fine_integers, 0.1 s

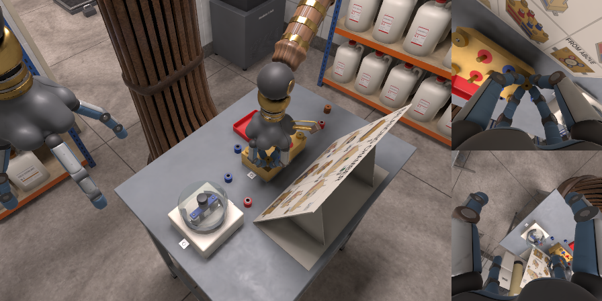R 412 -628 372, 0 0 -100, 10 99 0, 195, tips 0 -110 179, 109 0 179, 0 109 179, -109 0 179. L 583 -211 98, 0 1 -100, 97 -26 0, 19, tips 0 20 178, 20 0 178, -1 -19 179, -19 1 179. Base. Camera 868 -687 816, -43 46 -78, 76 65 -5
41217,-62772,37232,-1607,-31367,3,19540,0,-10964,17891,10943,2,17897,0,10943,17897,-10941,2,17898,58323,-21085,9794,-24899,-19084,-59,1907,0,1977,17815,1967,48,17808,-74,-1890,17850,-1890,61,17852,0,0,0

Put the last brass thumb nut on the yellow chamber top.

41233,-62747,37237,-1607,-31367,-1,19540,0,-10956,17894,10935,2,17900,0,10936,17900,-10936,2,17900,58291,-21054,9318,-24904,-19091,-61,435,0,1188,17416,961,33,17269,-98,-876,17336,-848,132,17327,-4,19,-4
